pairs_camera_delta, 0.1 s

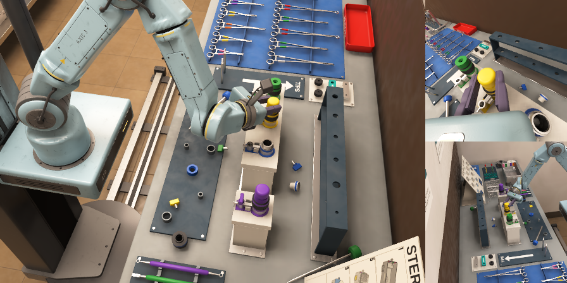R 152 -83 1008, 80 -20 57, 54 64 -55, 28. Base. Camera 917, 0 -63 -77

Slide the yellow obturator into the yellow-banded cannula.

rotation rx=+0.0 ry=+0.0 rz=+0.0 grip=+10 | base forward=+0 left=+0 turn_left=+0.0
